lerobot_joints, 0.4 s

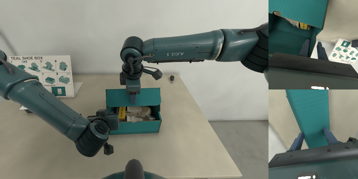R joints 108 14 -101 96 -88 78 -12, 472 8 252, 26 2 -97, -96 -5 -26, 66. L joints 104 24 -130 137 -154 91 134, 421 116 171, 82 6 -57, -9 100 -3, 26. Torso joints 422. Base. Head 0 39. Camera 115 0 561, 78 0 -63, 0 -100 0
{"right_j1.pos": 108.0, "right_j2.pos": 14.1, "right_j3.pos": -101.0, "right_j4.pos": 95.7, "right_j5.pos": -87.9, "right_j6.pos": 78.2, "right_j7.pos": -12.0, "right_grip.pos": 60, "left_j1.pos": 104.1, "left_j2.pos": 24.3, "left_j3.pos": -129.8, "left_j4.pos": 137.2, "left_j5.pos": -153.8, "left_j6.pos": 90.7, "left_j7.pos": 133.6, "left_grip.pos": 24, "t1.pos": 422.2, "forward.pos": 0.0, "left.pos": 0.0, "turn_left.pos": 0.0, "pan.pos": -0.1, "tilt.pos": 38.9}

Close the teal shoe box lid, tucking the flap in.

{"right_j1.pos": 107.9, "right_j2.pos": 13.9, "right_j3.pos": -101.1, "right_j4.pos": 95.6, "right_j5.pos": -88.0, "right_j6.pos": 78.2, "right_j7.pos": -11.9, "right_grip.pos": 60, "left_j1.pos": 114.4, "left_j2.pos": 45.7, "left_j3.pos": -126.7, "left_j4.pos": 135.0, "left_j5.pos": -131.6, "left_j6.pos": 67.1, "left_j7.pos": 106.9, "left_grip.pos": 0, "t1.pos": 422.2, "forward.pos": 0.0, "left.pos": 0.0, "turn_left.pos": 0.0, "pan.pos": -0.1, "tilt.pos": 38.9}
